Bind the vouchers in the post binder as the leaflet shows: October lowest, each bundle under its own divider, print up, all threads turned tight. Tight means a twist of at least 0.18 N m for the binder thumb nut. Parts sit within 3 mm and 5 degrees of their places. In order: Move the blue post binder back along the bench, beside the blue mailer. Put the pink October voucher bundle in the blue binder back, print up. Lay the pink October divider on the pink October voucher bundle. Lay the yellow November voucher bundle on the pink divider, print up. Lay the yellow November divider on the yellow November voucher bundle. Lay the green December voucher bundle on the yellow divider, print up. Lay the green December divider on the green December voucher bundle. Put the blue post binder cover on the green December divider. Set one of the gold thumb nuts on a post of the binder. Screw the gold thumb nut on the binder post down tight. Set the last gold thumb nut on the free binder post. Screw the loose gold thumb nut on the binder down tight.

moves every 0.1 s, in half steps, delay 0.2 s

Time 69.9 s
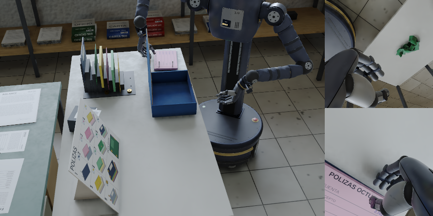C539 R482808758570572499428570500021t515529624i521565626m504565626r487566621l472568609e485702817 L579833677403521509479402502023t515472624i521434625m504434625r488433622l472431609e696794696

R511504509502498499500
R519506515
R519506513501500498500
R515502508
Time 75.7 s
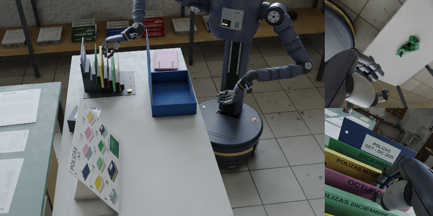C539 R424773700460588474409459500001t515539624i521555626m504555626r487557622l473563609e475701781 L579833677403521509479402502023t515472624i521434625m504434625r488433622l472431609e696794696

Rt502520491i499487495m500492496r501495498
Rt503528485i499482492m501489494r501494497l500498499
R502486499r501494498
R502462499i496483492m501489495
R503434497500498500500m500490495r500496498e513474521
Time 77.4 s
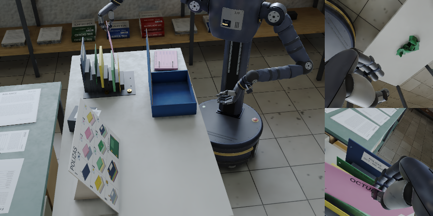C539 R428736708508597477403503476000t515542624i521553625m504552625r488552620l473561608e482693800 L579833677403521509479402502023t515472624i521434625m504434625r488433622l472431609e696794696

R534550584512508463500e502548547
R539558578512508463500i502484493r500499500e506536540
R544562574511506461500e512526540
R546562569509506462500e517510536
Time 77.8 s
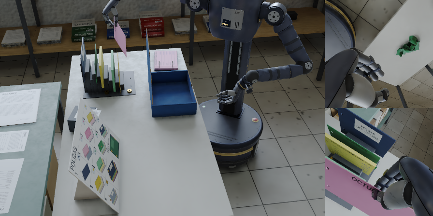C539 R437744730536592483407533483000t515542623i517553625m504552625r488551620l473561608e482705813 L579833677403521509479402502023t515472624i521434625m504434625r488433622l472431609e696794696

R547562565510508464500
R550560560510508464500
R552558555507508462500t504527487i503483493r500499500
R553556551505506463500
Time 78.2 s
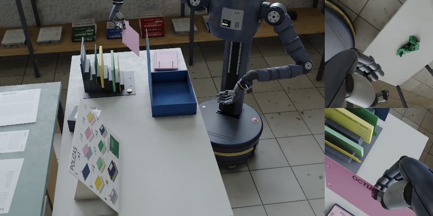C539 R446755742556581485417555489000t515542623i517554625m504552625r488551620l473561608e485706819 L579833677403521509479402502023t515472624i521434625m504434625r488433622l472431609e696794696

R556554548505506463500
R559550543505506461500t502527486i498481491r500498499
R560546540503506461500
R562544538501506462500
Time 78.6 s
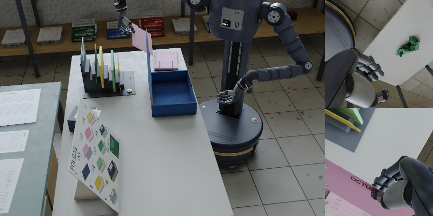C539 R458766753576563485435576495000t516542624i522553626m504552625r488551621l472561608e489705824 L579833677403521509479402502023t515472624i521434625m504434625r488433622l472431609e696794696

R565540534499506463500
R566538532499506463500
R566538530499506463500
R565540528500506465500
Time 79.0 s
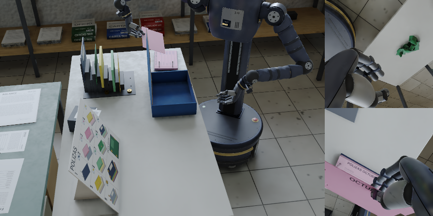C539 R472775762590540482459591499000t516541624i524553625m504552625r487551621l472561608e491705826 L579833677403521509479402502023t515472624i521434625m504434625r488433622l472431609e696794696

R561546523500506466500
R546550513501504475500
R522552497500502487500m501494497r501497499
R505540490
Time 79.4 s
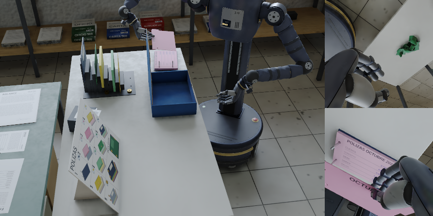C539 R486783767596515477485599500000t516541624i524552625m504552625r487551621l472561608e491706827 L579833677403521509479402502023t515472624i521434625m504434625r488433622l472431609e696794696

R500520494
hold
hold
Rt501528486r501496498
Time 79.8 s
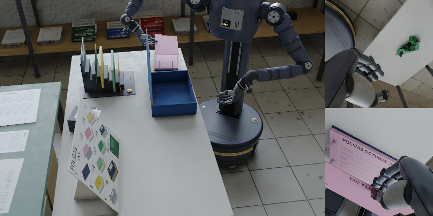C539 R489791767597509476491600500000t516541624i524552625m505552625r488551621l472561608e488710825 L579833677403521509479402502023t515472624i521434625m504434625r488433622l472431609e696794696

hold
hold
R499498498
hold
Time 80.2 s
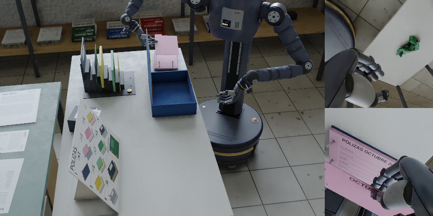C539 R489791767597509476490600500000t516541624i524552625m505552625r488551621l472561608e488710825 L579833677403521509479402502023t515472624i521434625m504434625r488433622l472431609e696794696

hold
hold
R498508480506504494500
R497516463512506490500
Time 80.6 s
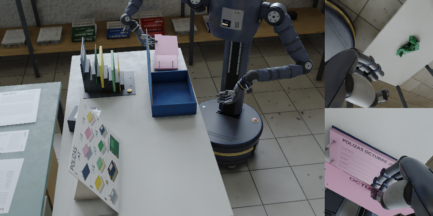C539 R489791767597510476490600500000t516541624i524552625m505552625r488551621l472561608e488710825 L579833677403521509479402502023t515472624i521434625m504434625r488433622l472431609e696794696

R498524465512506492500i496481490m500495497r500496498
R497528478509504495500
R499518490
Ri499483492m500495498
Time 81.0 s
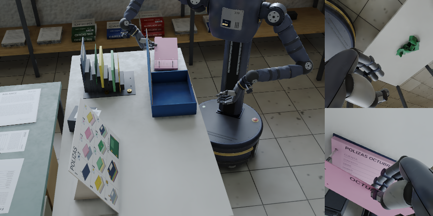C539 R488795760596506473496600508000t516541624i520553625m504552625r488550620l472561608e483716820 L579833677403521509479402502023t515472624i521434625m504434625r488433622l472431609e696794696

R500500500
hold
Ri497482491
R500502500496502501500
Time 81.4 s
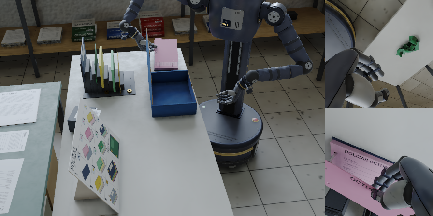C539 R488796759596506473496600509000t516541624i522553625m504552625r488550621l472561608e483717820 L579833677403521509479402502023t515472624i521434625m504434625r488433622l472431609e696794696

R500504500494504502500
R498508501
R498510501498502501500
R501510502
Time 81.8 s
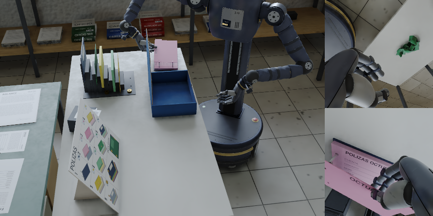C539 R488797759595506471495600506000t516541624i523552625m504552625r488551621l472561608e483717820 L579833677403521509479402502023t515472624i521434625m504434625r488433622l472431609e696794696

R502508501i496481491r501495497
R504506499
R501506496
R499506498i498482491r500497498
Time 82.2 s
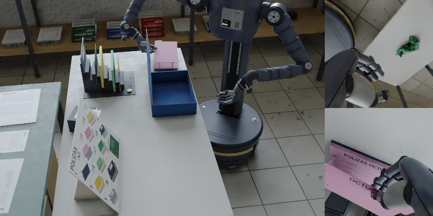C539 R488799760595506470495600506000t516541624i522553625m504552625r488551620l472561608e482717820 L579833677403521509479402502023t515472624i521434625m504434625r488433622l472431609e696794696

R498506501
hold
Ri496481490
hold
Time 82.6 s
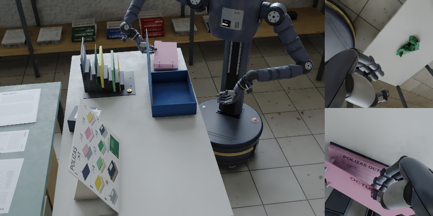C539 R488800759595506470495600506000t516541624i524553625m504552625r488550620l472561608e482718819 L579833677403521509479402502023t515472624i521434625m504434625r488433622l472431609e696794696

hold
R500504500502500512500t500524488i498484492m501496498
R500510500506500525500t500521491i498485494m501497499r501498499
R502514501508500533500t500519492i500487495
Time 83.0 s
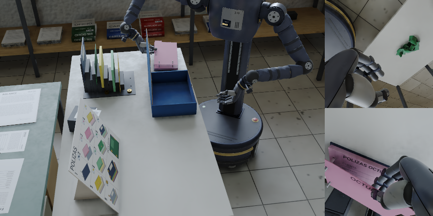C539 R488801759595509470492599506000t515541624i520553625m504552625r488550620l472561608e482717820 L579833677403521509479402502023t515472624i521434625m504434625r488433622l472431609e696794696

R501514502511500534500t501518493i502489496m500498500
R501512502510500533500t500517493i500488495m500498499r500498499l500501501
R500514500508500533500t500517493r500498499
R500514500508500533500t500516494
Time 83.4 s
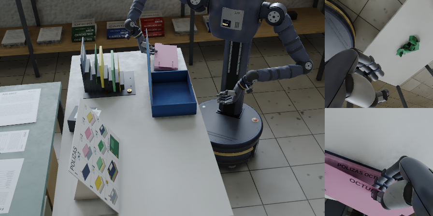C539 R488804759591531472471595512000t515541624i521553626m505553626r488551620l472561608e485713821 L579833677403521509479402502023t515472624i521434625m504434625r488433622l472431609e696794696

R502512499507500531500t500512495i499491496m500498499l500499500
R501506502504500520500t500504499i499497499m500499500r500498499
R497500505t500499500i500501500m500501500r500499499l500501500
R491498511t500498500i500502500m500502500r500501499l500503500
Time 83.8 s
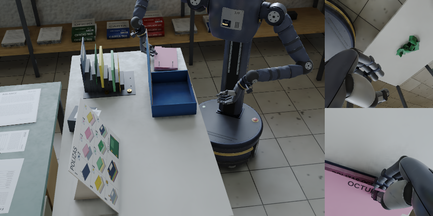C539 R488807759581552474450585516000t515540624i521553625m505553626r488554621l472562609e487707822 L579833677403521509479402502023t515472624i521434625m504434625r488433622l472431609e696794696

R486498515t500497500i500503500m500503500r500502499l500505500
R482500522t500497500i500504500m500504500r500503500l500505500
R477500528t500495500i500506500m500506500r500506501
R474500531i500504500r500507501l501500500
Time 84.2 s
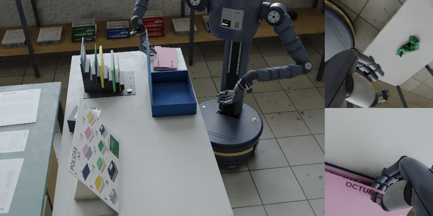C539 R485807763581553474450585516005t515536624i521557626m505556626r487556620l472566609e488705823 L579833677403521509479402502023t515472624i521434625m504434625r488433622l472431609e696794696

R473500534t500498500r500504501l500497500
R475498527r500501500l500496500
R480498517r500499500
R488498508
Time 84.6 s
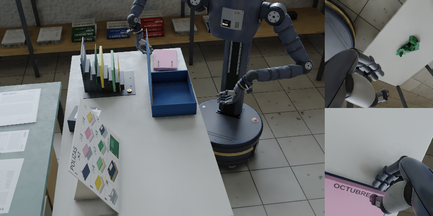C539 R480807769581553474450585516013t515533624i521561626m505561626r487562622l472565609e489705824 L579833677403521509479402502023t515472624i521434625m504434625r488433622l472431609e696794696

hold
hold
hold
R496472499t500495500i500505500m499505500r500505500l500505500
R489442497501500504500
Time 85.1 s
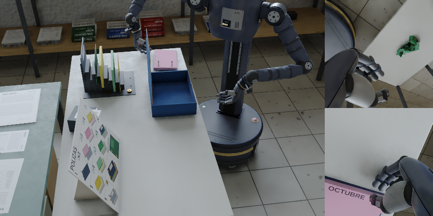C539 R478807770581553474450585516013t515533624i521561626m505561626r487561622l472563609e489705824 L579833677403521509479402502023t515472624i521434625m504434625r488433622l472431609e696794696

R482426489502498514500
R479426479501496525500
R474436470501496531500
R472446463502494535500m500500499
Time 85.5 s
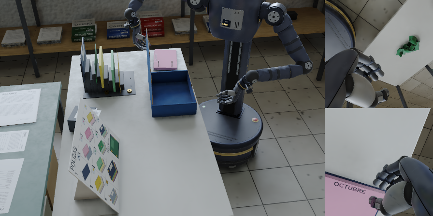C539 R476797769578557475446582516022t515529624i521565626m504566626r487566622l472568609e493700826 L579833677403521509479402502023t515472624i521434625m504434625r488433622l472431609e696794696

R468452457503494537500
R463452455501494537500
R459452450501494537500
R456454445501492537500
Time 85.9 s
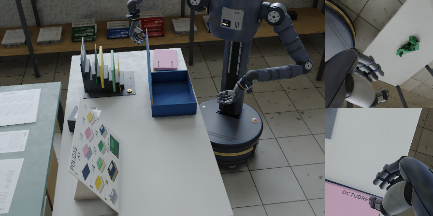C539 R469786762562575479426566515023t515528624i521566626m504566625r487566622l472568609e498692826 L579833677403521509479402502023t515472624i521434625m504434625r488433622l472431609e696794696

R452456439503492537500e484494476
R449458436503492537500e476500470
R445460431503492537500e472500463
R444462427503492537500e467500454
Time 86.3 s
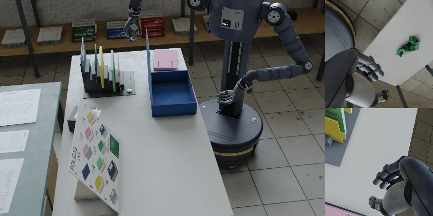C539 R459776750540590483410542511023t515528624i521566626m504566625r487566622l472568609e497688821 L579833677403521509479402502023t515472624i521434625m504434625r488433622l472431609e696794696

R445464423503492537500e465504448
R446466420505492536500e465504440
R448470420505492536500e466500431
R448472420505494538500e474490422
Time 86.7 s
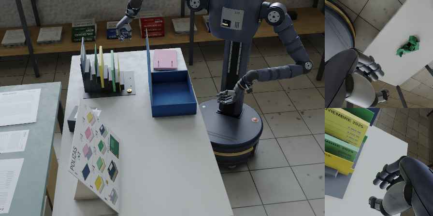C539 R446768735515598487401516505023t515528624i521566626m504566625r487566622l472568609e490689811 L579833677403521509479402502023t515472624i521434625m504434625r488433622l472431609e696794696

R450474419505494538500e482484414
R454476418505492538500e488482407
R458476419507492538500e496480405
R459478421507492538500e499486402
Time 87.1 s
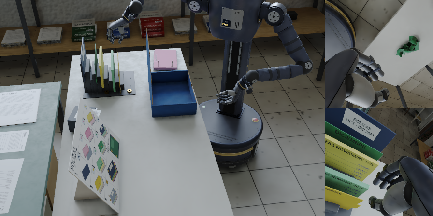C539 R434762717489599491401489501023t515528624i521566626m504566625r487566622l472568609e484687794 L579833677403521509479402502023t515472624i521434625m504434625r488433622l472431609e696794696

R459484422507492536500
R459494429506492532500e489520424
R465516454503494522500e483534451
R472534484
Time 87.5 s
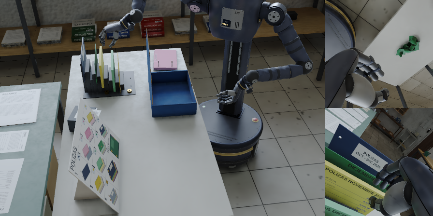C539 R423757698461592495408461493023t515528624i521566626m504566625r487566622l472568609e483686770 L579833677403521509479402502023t515472624i521434625m504434625r488433622l472431609e696794697

R483526499
R494508502
hold
hold
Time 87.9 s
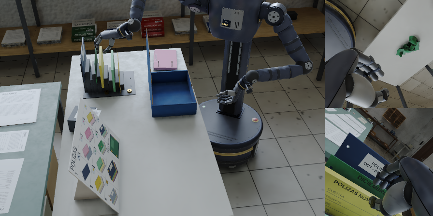C539 R418762694455589495411455491023t515528624i521566626m504566625r487566622l472568609e481690766 L579833677403521509479402502023t515472624i521434625m504434625r488433622l472431609e696794696

hold
hold
R499500502
hold
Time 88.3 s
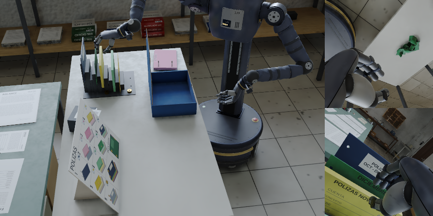C539 R418762694455589495411455491023t515528624i521566626m504566625r487566622l472568609e481690766 L579833677403521509479402502023t515472624i521434625m504434625r488433622l472431609e696794696

hold
hold
R500514500
R501528502502500501500
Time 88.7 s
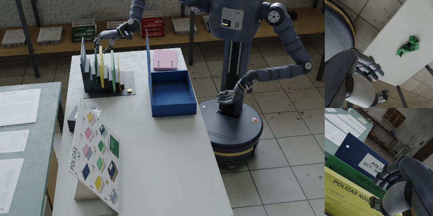C539 R418762694455589495411455491023t515528624i521566626m504566625r487566622l472568609e481690766 L579833677403521509479402502023t515472624i521434625m504434625r488433622l472431609e696794696

R501530502
R500524500500500500500
R500520500
R500518500
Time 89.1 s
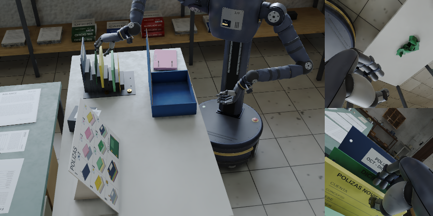C539 R418767694454589496412454490023t515528624i521566626m504566625r487566622l472568609e480693764 L579833677403521509479402502023t515472624i521434625m504434625r488433622l472431609e696794696

hold
hold
R500500500
Rt500505500i500494500m500496500r500495500l500495500
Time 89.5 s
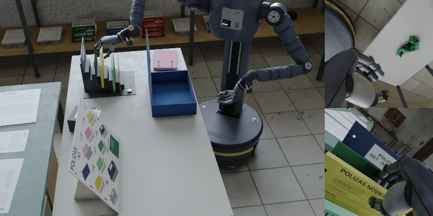C539 R418770694455589496412454491023t515528624i521566626m504566625r487567622l472568609e480694764 L579833677403521509479402502023t515472624i521434625m504434625r488433622l472431609e696794696

hold
Rt500505500i500493500m500496500r500499500l500494500
Rt500505500i500498499m500495500r500502500l500494500
Rt500504500l500494500
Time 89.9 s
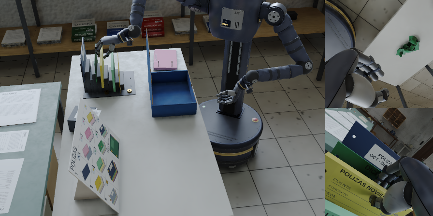C539 R418770694455589495412454491015t515532624i521562626m504563625r487563622l472564609e480694764 L579833677403521509479402502023t515472624i521434625m504434625r488433622l472431609e696794696

Rt500505500m501500500l501494500
Rt501510497i499491498m501497499r500498499l501497500
Rt502521492i499485496m501494497r500497499
Rt503529486i499480493m500490496r501496499
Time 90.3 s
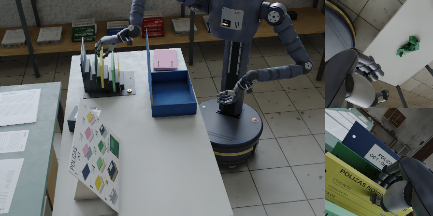C539 R418770694455589496412454490011t515536625i521561626m504562626r487565622l472558610e480694764 L579833677403521509479402502023t515472624i521434625m504434625r488433622l472431609e696794696

Rm500490495
Rt503528486i498480492m500489495l500496499
Rt503528487r500497499
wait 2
R502476499
R502450499
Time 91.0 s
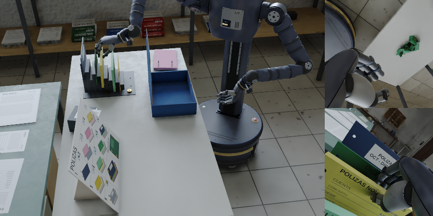C539 R418770694455589496411455490008t515537624i522559626m504560625r488563621l472557610e480694764 L579833677403521509479402502023t515472624i521434625m504434625r488433622l472431609e696794696

R502420499499500498500
R505416503501498489500
R501424502502498479500
R496436501503496470500
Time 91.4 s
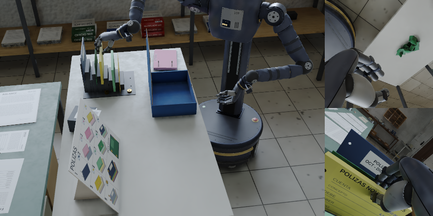C539 R418762694456590496411456490008t515537624i522559626m504560625r488563621l472555609e481690767 L579833677403521509479402502023t515472624i521434625m504434625r488433622l472431609e696794696

R496440499504494465500
R498438501505494463500
R501440504505494463500
R507444510503494463500t504530486m501492497r500499500l501501501
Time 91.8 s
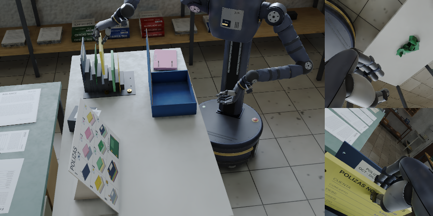C539 R418746694479598498403479486007t515537624i522558626m504559625r488562621l472554609e483686772 L579833677403521509479402502023t515472624i521434625m504434625r488433622l472431609e696794696

R523456535504500465500
R542468562504506465500
R552484582503510468500
R555500592503514470500
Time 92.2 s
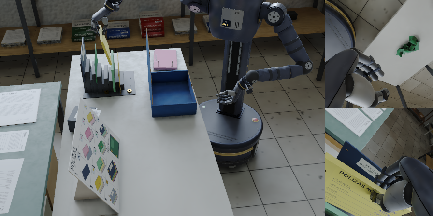C539 R421737698502600501401502483007t515537624i522558626m504559625r488562621l473554610e483686774 L579833677403521509479402502023t515472624i521434625m504434625r488433622l472431609e696794696

R552520593505516469500e498520576
R547536592505514467500e496532575
R542550590504512465500
R541558586503512463500
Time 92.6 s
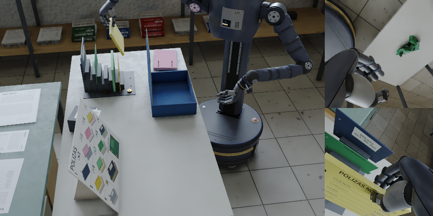C539 R433736716525597501404525493007t515537624i522558626m505559625r488561621l473554610e482689789 L579833677403521509479402502023t515472624i521434625m504434625r488433622l472431609e696794696

R544564581503510463500
R544568574503508461500e491584559
R545568566501506464500e501560550
R547566559501506464500e511528543
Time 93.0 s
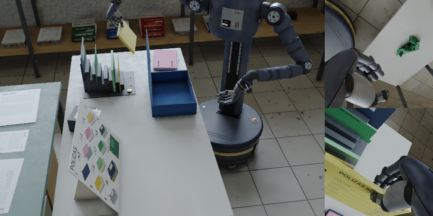C539 R443748734549587500413549501006t516537624i522558626m505559625r488561621l473554610e480702805 L579833677403521509479402502023t515472624i521434625m504434625r488433622l472431609e696794696

R551564556501504464500i498483493m500492496r500498500e517502536
R552562555501502462500
R553558551501502462500
R553554544501502462500r500498500l499500500
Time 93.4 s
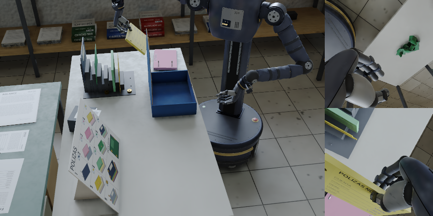C539 R453761747570571498429570504006t516537624i522558626m505559625r488561621l473554610e481710815 L579833677403521509479402502023t515472624i521434625m504434625r488433622l472431609e696794696

R555550537500500460500
R558544532498500461500
R557538529499500463500t503529486r500498499l500501500
R558532524499498463500
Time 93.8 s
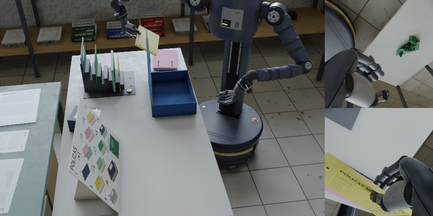C539 R465772757588548497452588505006t516537624i521558626m504558624r488559621l473554610e484709819 L579833677403521509479402502023t515472624i521434625m504434625r488433622l472431609e696794696

R558530520498498461500
R558530518498498461500
R555536517499498463500m500494498
R554540511500498466500
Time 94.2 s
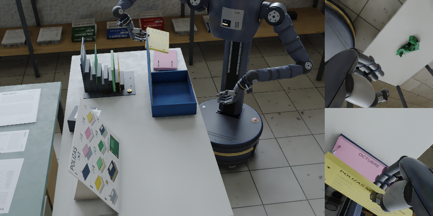C539 R478779762598522497478598503006t516537624i521558626m504558624r488558620l473555610e484710819 L579833677403521509479402502023t515472624i521434625m504434625r488433622l472431609e696794696

R536546501499498477500
R516548491
R503534489
hold
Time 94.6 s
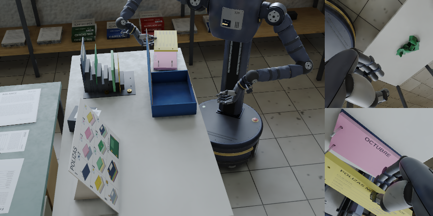C539 R489787765600499499501600503006t516537624i521558626m504558624r488558620l473555610e481716816 L579833677403521509479402502023t515472624i521434625m504434625r488433622l472431609e696794696

R500500500
hold
R500498500501500498500
hold
